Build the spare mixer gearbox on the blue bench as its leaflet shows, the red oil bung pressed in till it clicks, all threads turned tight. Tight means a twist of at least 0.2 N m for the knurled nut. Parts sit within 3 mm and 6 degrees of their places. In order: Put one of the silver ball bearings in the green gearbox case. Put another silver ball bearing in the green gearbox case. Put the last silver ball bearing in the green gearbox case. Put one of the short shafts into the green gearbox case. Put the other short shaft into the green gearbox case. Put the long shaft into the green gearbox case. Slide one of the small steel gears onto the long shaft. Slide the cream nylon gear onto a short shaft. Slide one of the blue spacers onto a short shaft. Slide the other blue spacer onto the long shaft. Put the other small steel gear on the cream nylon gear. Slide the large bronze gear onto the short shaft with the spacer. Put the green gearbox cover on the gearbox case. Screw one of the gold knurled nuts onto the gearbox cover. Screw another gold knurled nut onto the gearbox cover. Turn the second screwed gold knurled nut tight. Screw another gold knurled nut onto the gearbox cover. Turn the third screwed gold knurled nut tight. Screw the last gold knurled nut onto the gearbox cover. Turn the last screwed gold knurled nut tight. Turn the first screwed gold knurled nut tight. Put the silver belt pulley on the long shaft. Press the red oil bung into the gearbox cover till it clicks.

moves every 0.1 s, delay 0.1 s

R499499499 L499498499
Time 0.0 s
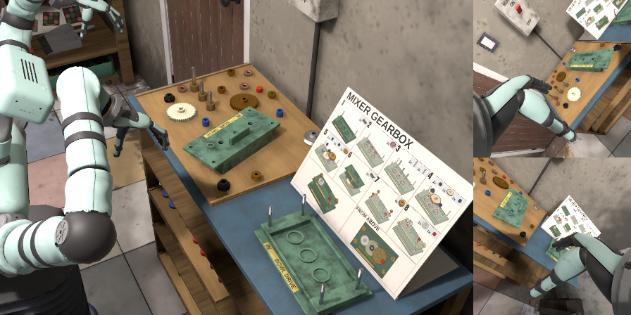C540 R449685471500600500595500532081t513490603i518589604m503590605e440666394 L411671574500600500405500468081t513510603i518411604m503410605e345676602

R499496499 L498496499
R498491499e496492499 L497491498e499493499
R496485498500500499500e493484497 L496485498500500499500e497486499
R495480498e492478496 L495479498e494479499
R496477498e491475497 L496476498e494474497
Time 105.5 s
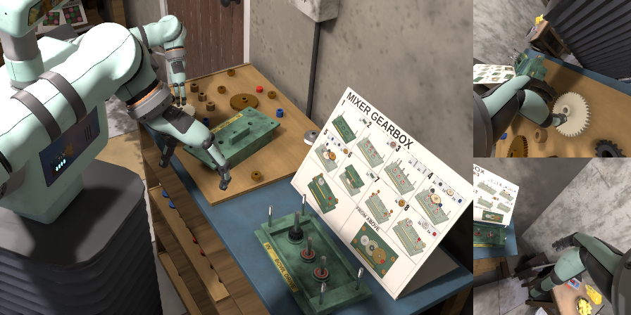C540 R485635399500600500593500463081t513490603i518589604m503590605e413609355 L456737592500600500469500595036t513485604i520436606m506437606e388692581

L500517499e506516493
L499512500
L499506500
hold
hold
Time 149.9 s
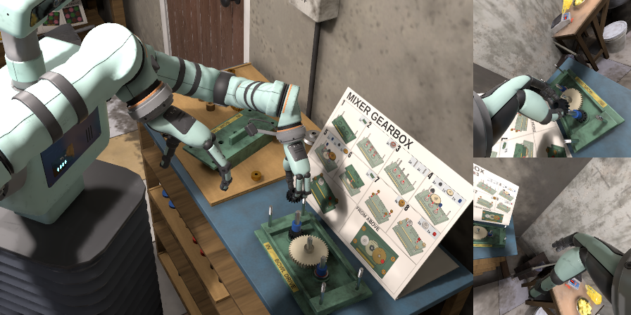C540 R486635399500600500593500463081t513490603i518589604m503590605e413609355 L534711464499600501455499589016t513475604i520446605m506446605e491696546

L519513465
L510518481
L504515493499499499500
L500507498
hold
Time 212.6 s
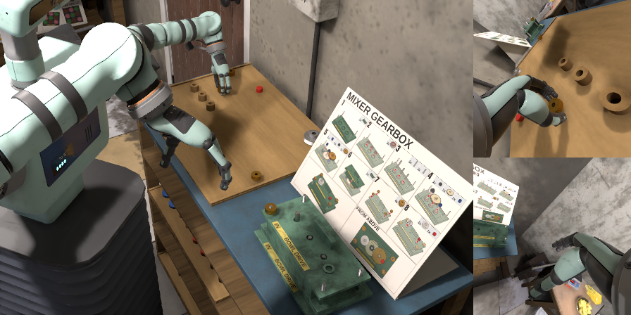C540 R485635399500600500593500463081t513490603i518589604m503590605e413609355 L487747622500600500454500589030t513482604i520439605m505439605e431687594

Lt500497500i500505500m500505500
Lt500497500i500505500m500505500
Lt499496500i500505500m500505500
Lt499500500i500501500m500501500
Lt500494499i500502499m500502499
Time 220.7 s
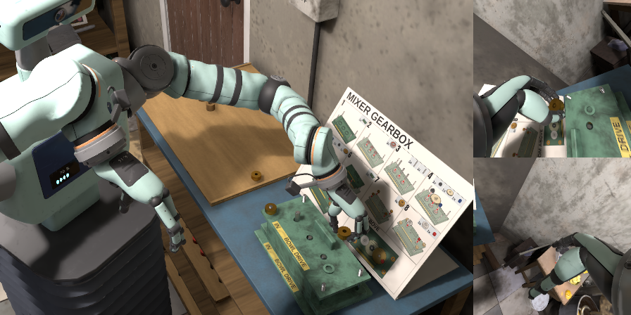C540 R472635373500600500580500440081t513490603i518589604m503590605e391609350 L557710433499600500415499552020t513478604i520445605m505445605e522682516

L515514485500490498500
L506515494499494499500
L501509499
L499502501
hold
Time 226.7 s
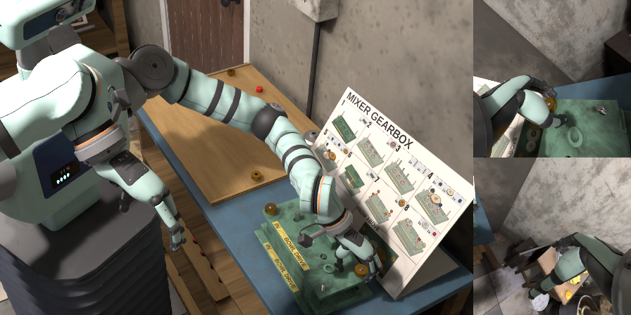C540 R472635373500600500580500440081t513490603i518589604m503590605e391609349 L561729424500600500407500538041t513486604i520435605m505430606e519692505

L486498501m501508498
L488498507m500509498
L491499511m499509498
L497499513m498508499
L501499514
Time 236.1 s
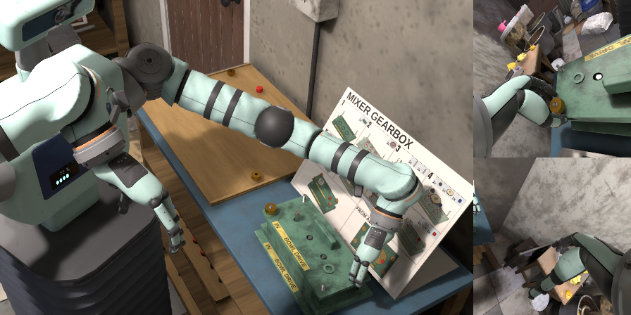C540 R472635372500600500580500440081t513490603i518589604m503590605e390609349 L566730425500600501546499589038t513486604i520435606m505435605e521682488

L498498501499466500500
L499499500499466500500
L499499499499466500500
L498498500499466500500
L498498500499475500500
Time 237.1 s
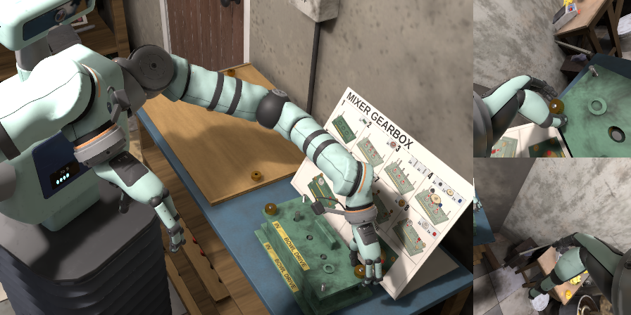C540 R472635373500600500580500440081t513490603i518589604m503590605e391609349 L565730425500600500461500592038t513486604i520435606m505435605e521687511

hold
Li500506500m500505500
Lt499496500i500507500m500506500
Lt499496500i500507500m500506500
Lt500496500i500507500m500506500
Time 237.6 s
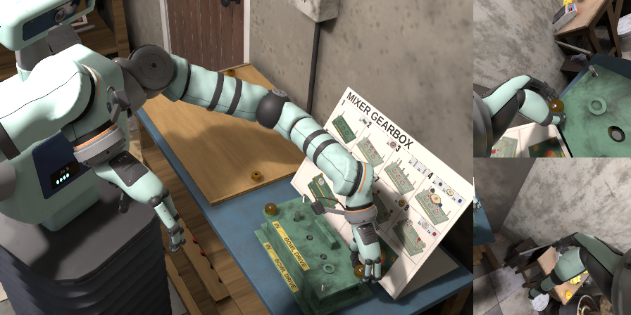C540 R472635373500600500580500440081t513490603i518589604m503590605e391609349 L565730425500600500461500592025t513481604i520444606m505443606e521687511

Lt500501500i500502500m500506500
Lt501492498i499506498m500504498
Lt502482495i498510496m499507496
Lt502474491i497513495m499510494
L498498501500508500500
L499498501500522500500m500510496
L499498501500531500500i498513495
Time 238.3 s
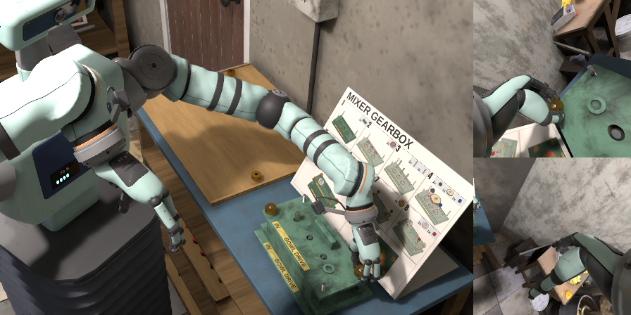C540 R472635373500600500580500440081t513490603i518589604m503590605e391609349 L565730425500600500466500594019t512478604i520447605m504446605e521687510

L499498501500534499500t501477492i498514495m500511496
L499498501500534499500t498481494i499512496m500509496
L499498500500534500500t495484495i499511496m501508497
L499498500501533500500t494482494i498512496m501508497
L499498501501532499500t493479493i497513496m500509497
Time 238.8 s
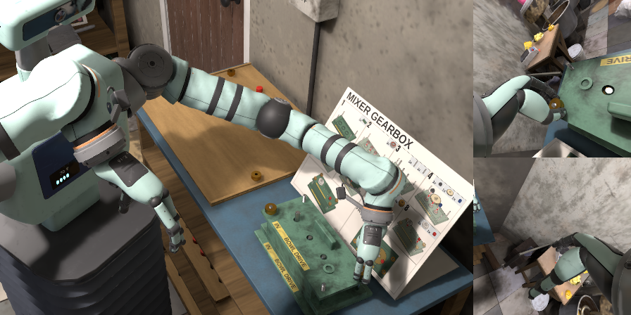C540 R472635373500600500580500440081t513490603i518589604m503590605e391609349 L565730425500600500527500596017t518477604i521447605m504447605e522685497

L499498501500527500500t493478492m500509496
L498498501501514500500t492479492i498514495
L498498501501504499500t490480493i498515495m500509496
Lt489479492
hold
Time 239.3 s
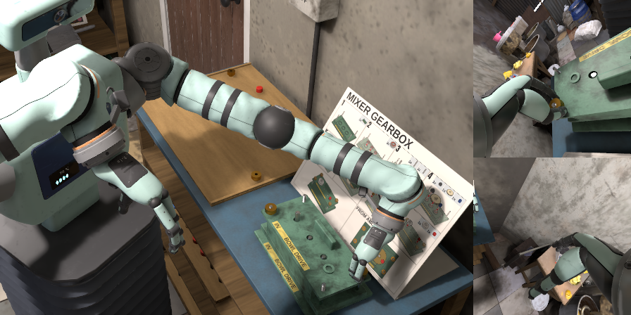C540 R472635372500600500580500441081t513490603i518589604m503590605e391609349 L565730425500600500560500580016t520476604i520447606m505448604e521677480

Lt493487496i500509497m500505498
Lt499498500i500502500m500501500
L499497501t500501500i500499500m500499500
Lt499501500i499499500m500498500
Lt499502500i500498500m500498500
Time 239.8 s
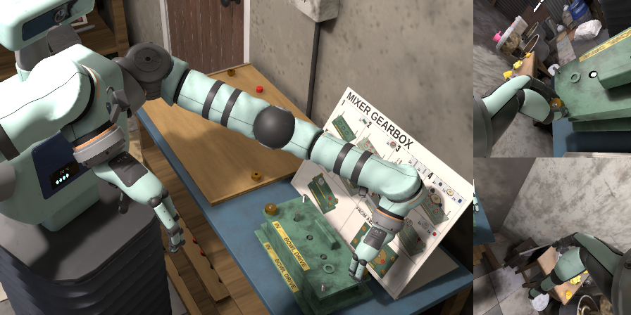C540 R472635373500600500580500440081t513490603i518589604m503590605e391609349 L565730425500600500560500580019t522478604i520446606m504447605e521676480

Lt499502500i500498500m500498500
L498494501t496508500i500491499m501492500
L497483502500498500500t494509500i500490499m501491500
L496473507500494500500t494505500i500493499m501492500
L493469518500490500500t495502500i500498500
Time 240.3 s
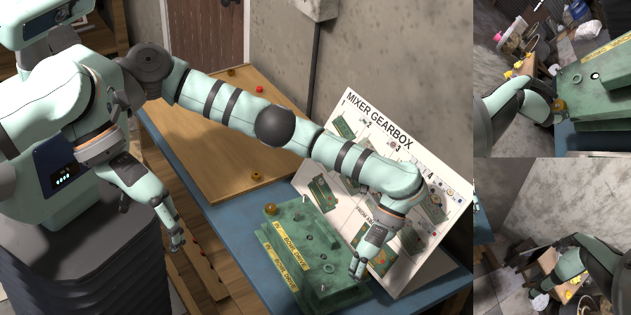C540 R472635373500600500580500440081t513490603i518589604m503590605e391609349 L565727425500600500559500581033t518484604i520437606m505440605e521677483

L490471530500486500500
L486479542500484501500
L484487549499483502500
L483494551499483502500
L483500551500483501500
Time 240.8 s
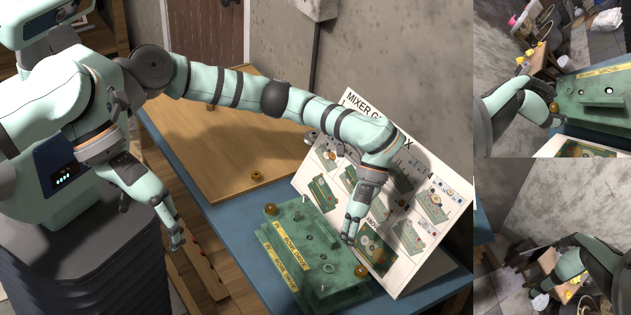C540 R472635373500600500580500441081t513490603i518589604m503590605e390609349 L560714443501600500536499593039t513486604i520435606m505435605e522681517

L484503551500483501500
L484504551500483501500
L483505551500483501500
L483505552500483501500
L484504552500483501500
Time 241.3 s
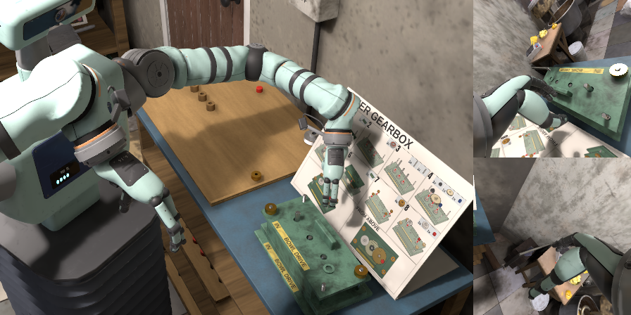C540 R472635373500600500580500441081t513490603i518589604m503590605e391609349 L551716471501600500503500600039t513486604i520435606m505435605e509676551

L484504551500484501500
L483505550500484501500
L483505549501483501500
L484504550501483501500
L484504551501483500500
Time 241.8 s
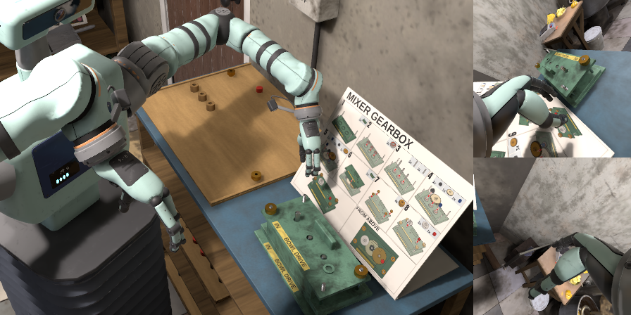C540 R472635373500600500580500440081t513490603i518589604m503590605e391609349 L542719499500600499472501596039t513486604i520435606m505435605e487665573

L484505553501482500500
L484505553501482500500
L484504552501483500500e451513511
L484504551501483500500e452521505
L484504552501482500500e452525500
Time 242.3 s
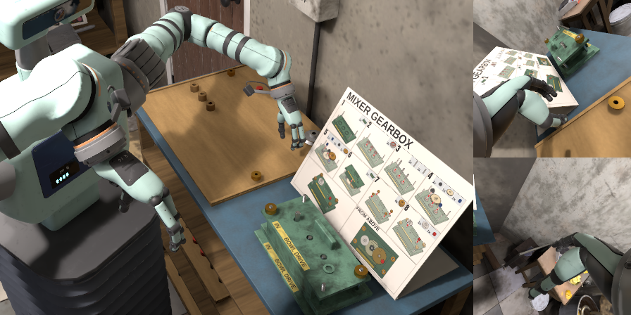C540 R472635373500600500580500440081t513490603i518589604m503590605e391609349 L533722527500600499443501582039t513486604i520435606m505435605e459670583

L484505553501482500500e454525496
L484505552501483500500e459523493
L484505552501483501500e465520491
L483505552501482501500e469519489
L483505552501482500500e473513490
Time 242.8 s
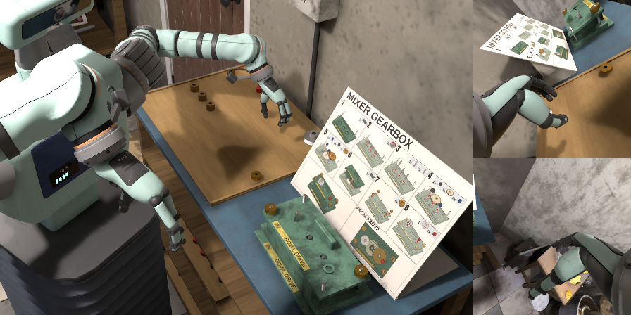C540 R472635373500600500580500440081t513490603i518589604m503590605e391609349 L525725554500600499419501559039t513486604i520435606m505435605e436683580

L483505553501482500500e478517488
L483505552501482500500e483515489
L483505551500482501500e485506493
L483505552500482501500
L483505552501482500500
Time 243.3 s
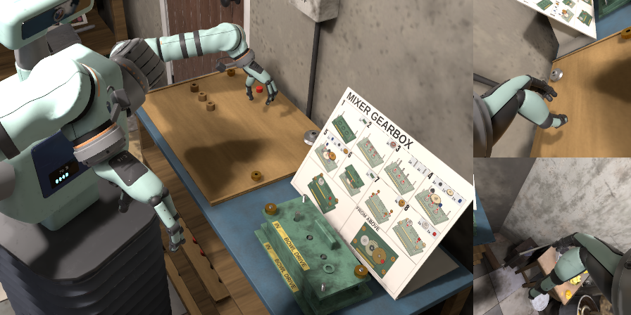C540 R472635373500600500580500440081t513490603i518589604m503590605e391609349 L516728582500600499404500530039t513486604i520435606m505435605e424690575

L483505552501483500500
L483505552501483500500
L483505552501482500500
L483505552501482500500
L483505551501482501500e507500502
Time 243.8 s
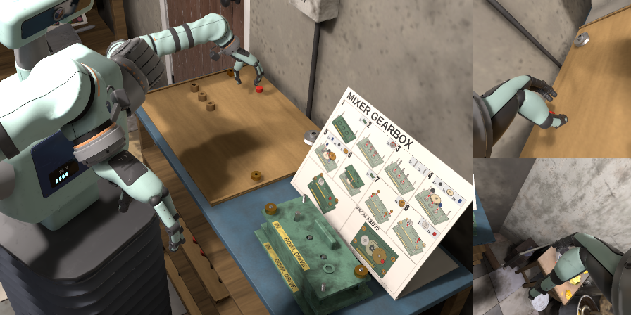C540 R472635373500600500580500440081t513490603i518589604m503590605e391609349 L508731611500600499400500498039t513486604i520435606m505435605e423689575

L483505551501482501500e511500503
L483504551502482500500e512498504
L483504549502483500500e516497506
L484504545501484501500
L487503535501487501500
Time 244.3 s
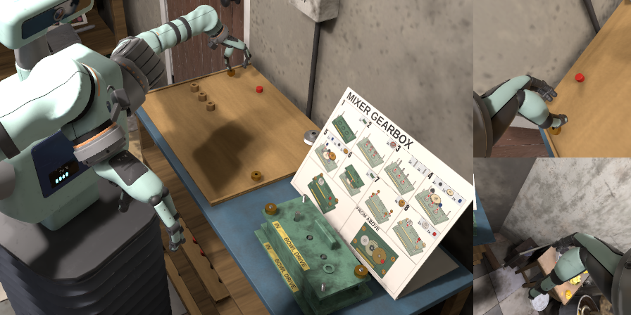C540 R472635373500600500580500440081t513490603i518589604m503590605e391609349 L499734638501600499406500466039t513486604i520435606m505435605e430688577

L491502524502491500500
hold
L497499503
hold
hold
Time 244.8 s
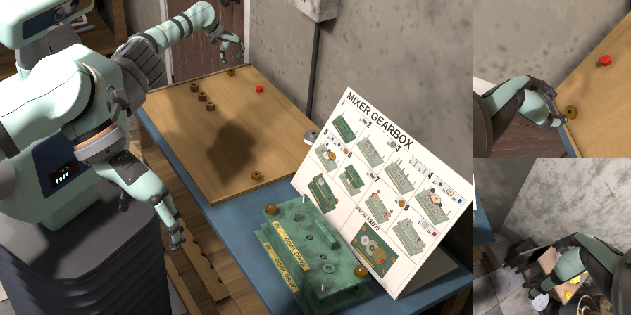C540 R472635373500600500580500440081t513490603i518589604m503590605e391609349 L495735649500600500411500454039t513486604i520435606m505435605e435686579

L498511497t499503500i500497500m500497500
L497522495
L498523496
L499519498t500501500
L499512499
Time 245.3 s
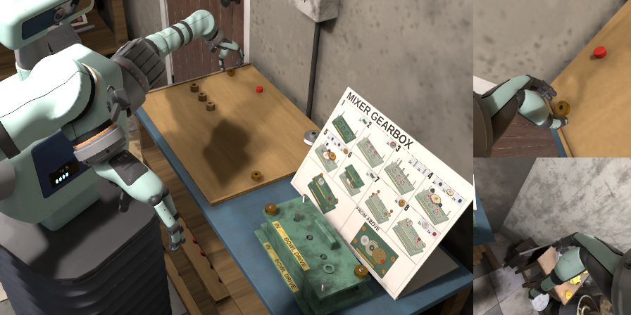C540 R472635373500600500580500440081t513490603i518589604m503590605e391609349 L495743648500600500411500454044t513489604i520433606m505433605e436690577

L499505500
hold
L499499499
hold
hold
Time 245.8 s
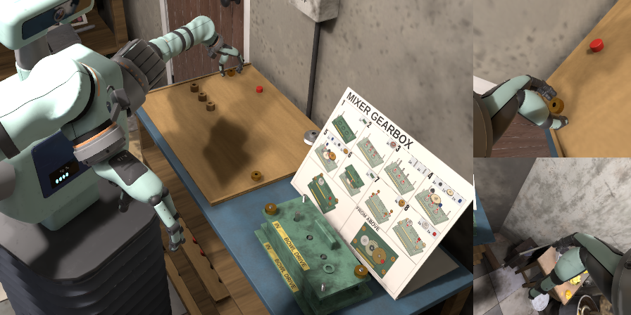C540 R472635373500600500580500440081t513490603i518589604m503590605e391609349 L495747648500600500411500454044t513489604i520433606m505433605e438692577

Lt500497500i500503500m500503500
L500497500t500495500i500505500m500505500
Lt500495500i500505500
Lt500495500i500505500m500505500
Lt500496500i500506500m500505500
Lt500496500i500506500m500505500
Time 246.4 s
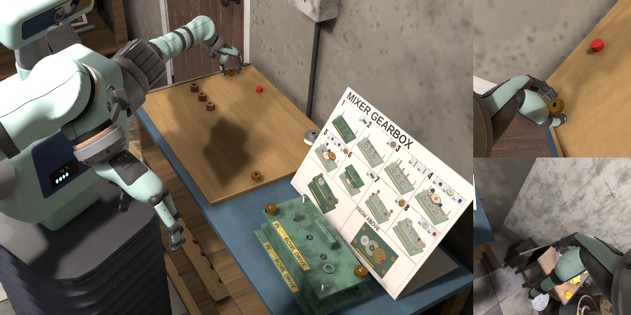C540 R472635373500600500580500440081t513490603i518589604m503590605e391609349 L495747648500600500411500454034t513484604i520438606m505438605e438692577

Lt500497500i500506500m500505500
Lt500496500i500506500m500505500
Lt500496500i500506499m500505500
Lt500501500i500501499m500505500
Lt500497499i500503499m500501499
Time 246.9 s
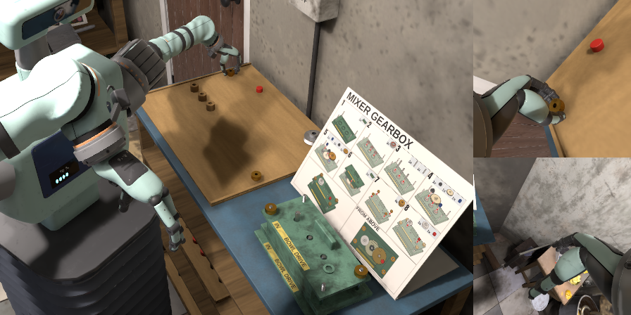C540 R472635373500600500580500440081t513490603i518589604m503590605e391609349 L495747648500600500411500453023t513480605i520446606m505445605e438692577

L499497499t501491498i500505499m500502499
L499490499t501486497i499506499m500503498
L500481499500501500500t501490498i499505499
L500474498500503500500t501490498i499506498m500504498
L500467497500504500500
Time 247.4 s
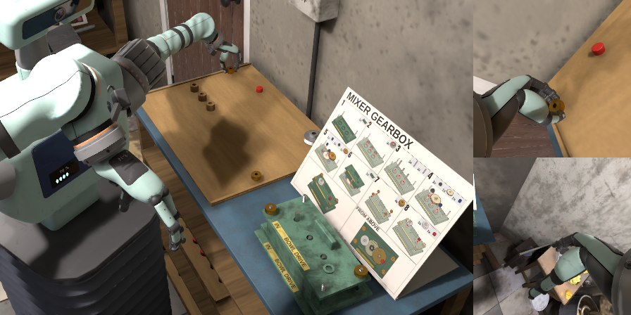C540 R472635373500600500580500440081t513490603i518589604m503590605e391609349 L495743648500600500411500454021t513479604i520446606m506446605e436690577

L502460493500506500500t501490498
L504454488499508500500t501488497i499506498m499505498
L508454479499508500500t501487496i499507498e488487502
L511458470499508500500t502486496m499506498e491500498
L514466462499508499500t502487497m500506498e494507497
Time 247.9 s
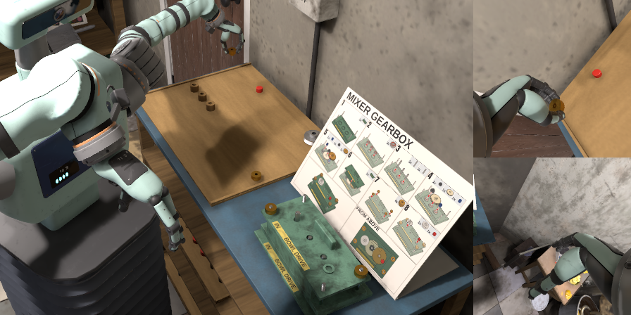C540 R472635373500600500580500440081t513490603i518589604m503590605e391609349 L497722643500600500406500465020t512479604i520447605m505446605e430682580

L518475456500508500500e496511495
L519485452500508500500e498514494
L520493451499508500500e497510495
L520497450499508500500e498508496
L520499449499508499500
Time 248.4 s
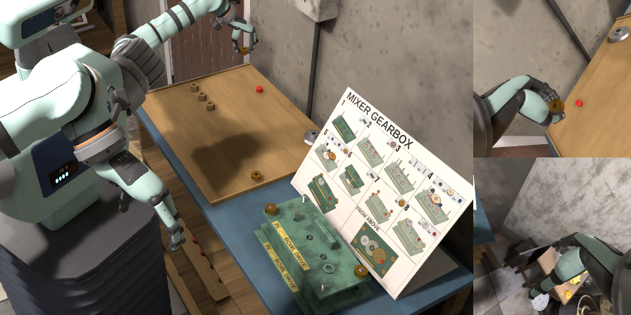C540 R472635373500600500580500440081t513490603i518589604m503590605e391609349 L507711619499600501402500479020t513479604i521447605m505446605e427687577

L520500449498508499500
L520500449498508500500
L520500449499507500500e509505500
L520501449499507500500e512506500
L519500449499508500500e514504501
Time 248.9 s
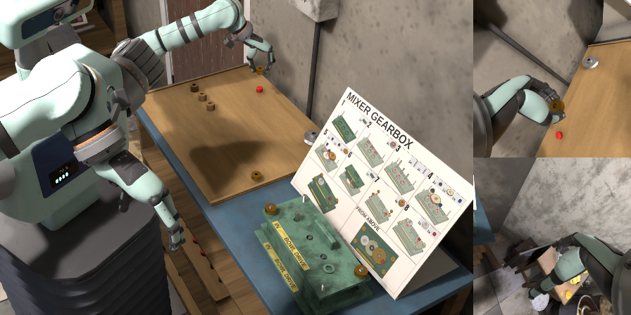C540 R472635373500600500580500440081t513490603i518589604m503590605e391609349 L519711592500600501400500493020t513479604i521447605m505446605e428690576

L518500449499507500500
L518500448499507499500
L516499448499507499500
L514498448499507500500e524501502
L513498448499507500500e527502501
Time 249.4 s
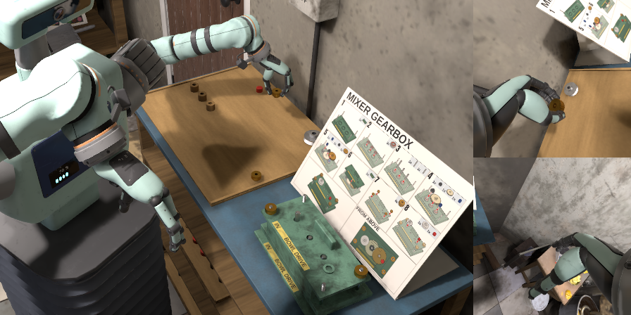C540 R472635373500600500580500440081t513490603i518589604m503590605e391609349 L529713564500600501400500506020t513479604i521447605m505446605e437691577

L512498447500506499500e529501500
L510498447500506499500e531499499
L508498447499507500500e533497498
L506498447499506500500e535496497
L505497447499506500500e538495495
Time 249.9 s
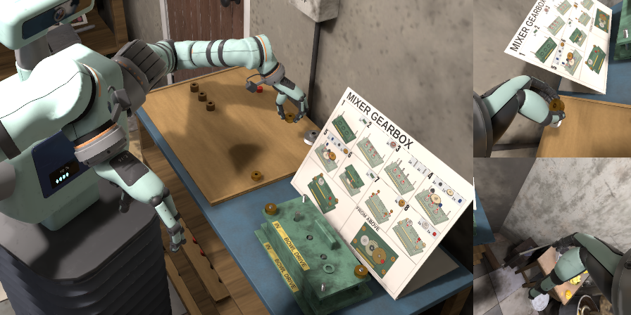C540 R472635373500600500580500440081t513490603i518589604m503590605e391609349 L536713535500600501402500519020t513479604i521447605m505446605e454690577

L505497447499506500500
L504498446499506500500
L503498446499506500500
L503498447499506499500e545493480
L502499447499505499500e544496475
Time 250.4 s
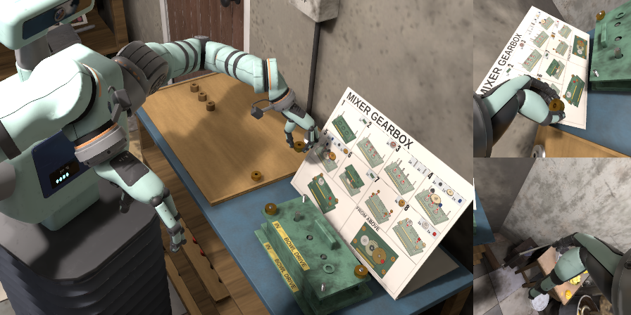C540 R472635373500600500580500440081t513490603i518589604m503590605e391609349 L539713505499600501404499529020t513479604i521447605m505446605e478685573

L502499446499505500500e544497470
L502498446499506500500e542502464
L502499446499506500500e537510460
L501499446499505500500e533515455
L501499445499505500500e529516451
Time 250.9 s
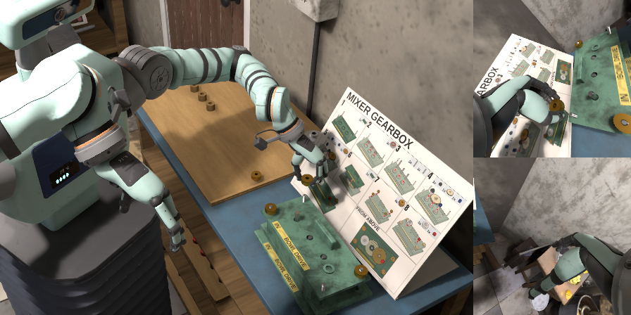C540 R472635373500600500580500440081t513490603i518589604m503590605e391609349 L542714476500600501408499538020t513479604i521447605m505446605e502685555

L501499446499505500500e524516449
L501499445498505500500e518516448
L501499445499505500500e515514447
L501499446499505499500t503486497i498508498
L501500446499505499500
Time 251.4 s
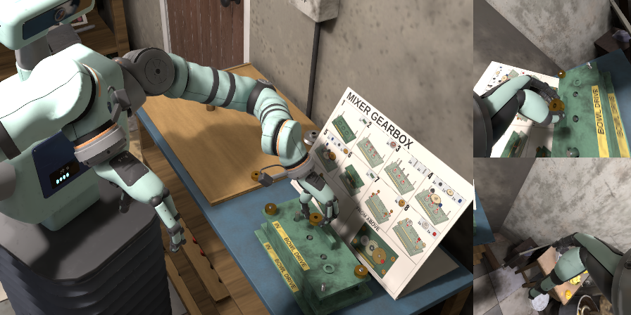C540 R472635373500600500580500440081t513490603i518589604m503590605e391609349 L543714446499600501411499546020t513479604i521447605m505446605e515693527

L501500447499504500500
L501500451499504500500
L500503464
L499505478499502499500
L499503490
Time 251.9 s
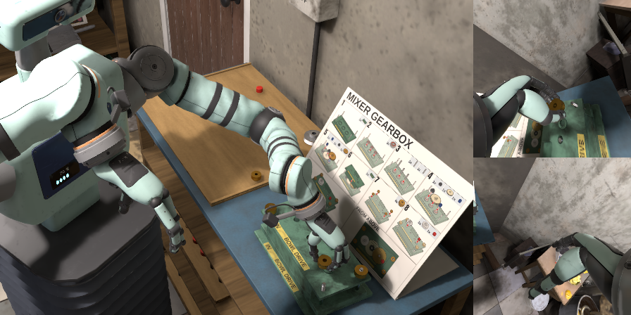C540 R472635372500600500580500440081t513490603i518589604m503590605e391609350 L545716420499600501415499552020t514479605i520447606m505446605e517695503

L499500498t500487496m500505498
hold
hold
L500507499
L500515498
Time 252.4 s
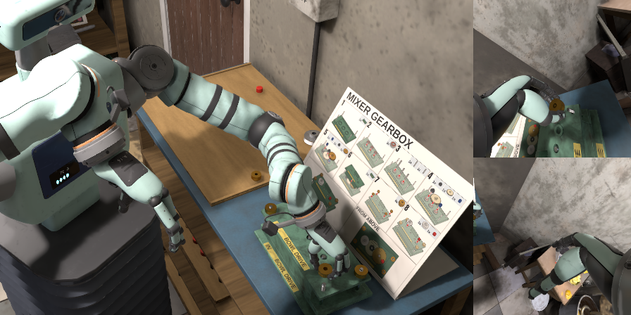C540 R472635373500600500580500440081t513490603i518589604m503590605e391609349 L545717417500600500415500553020t513479604i520447606m506446605e517695501

L499513499
L499507500
L499503501
L499503501
L499503501
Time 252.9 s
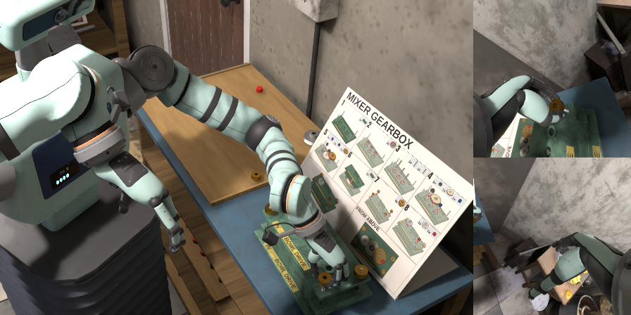C540 R472635373500600500580500440081t513490603i518589604m503590605e391609349 L545724416500600500415500553020t513479604i520447606m506446605e515698501

L499502500
L499501500
hold
hold
hold
